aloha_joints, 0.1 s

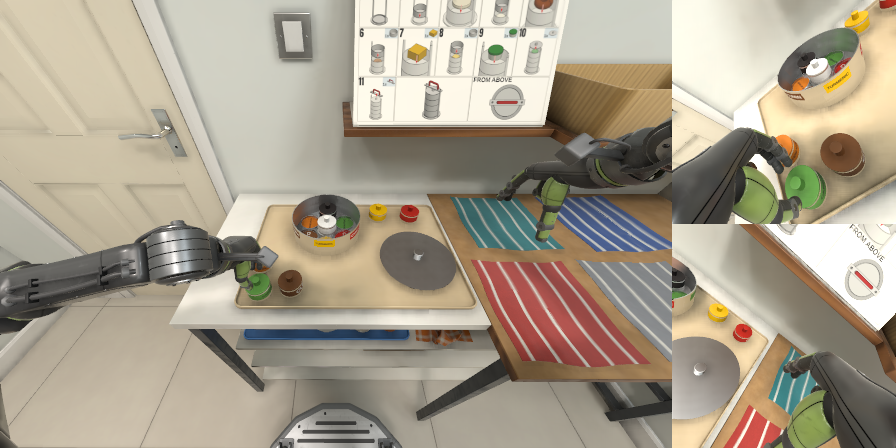R joints 60 74 -28 117 -105 93 -146, 435 -361 1000, 0 0 -100, 100 0 0, 96, tips 15 -12 123, 23 106 124, 6 106 125, -10 40 66, -21 39 60. L joints 71 59 -71 140 49 -92 76, 390 186 861, -1 1 -100, -100 0 1, 35, tips 14 -22 125, 24 -72 125, 7 -72 126, -10 -40 66, -22 -39 60. Torso joints 309. Base. Head 0 43. Camera 104 -1 1283, 73 0 -68, 0 -100 0
[1.234, 1.021, -1.241, 2.445, 0.858, -1.600, 1.326, 0.37, 0.014, -0.022, 0.125, 0.024, -0.072, 0.125, 0.007, -0.072, 0.126, -0.010, -0.040, 0.066, -0.022, -0.039, 0.060, 1.053, 1.288, -0.491, 2.039, -1.832, 1.627, -2.556, 1.00, 0.015, -0.012, 0.123, 0.023, 0.106, 0.124, 0.006, 0.106, 0.125, -0.010, 0.040, 0.066, -0.021, 0.039, 0.060, 0.309, 0.000, 0.000, 0.000, 0.000, 0.752]

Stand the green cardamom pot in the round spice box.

[1.219, 1.017, -1.251, 2.445, 0.836, -1.595, 1.332, 0.37, 0.015, -0.022, 0.125, 0.024, -0.072, 0.125, 0.007, -0.072, 0.126, -0.010, -0.040, 0.065, -0.022, -0.039, 0.060, 1.053, 1.288, -0.491, 2.039, -1.832, 1.627, -2.556, 1.00, 0.015, -0.012, 0.123, 0.023, 0.106, 0.124, 0.006, 0.106, 0.125, -0.010, 0.040, 0.066, -0.021, 0.039, 0.060, 0.309, 0.000, 0.000, 0.000, 0.000, 0.752]
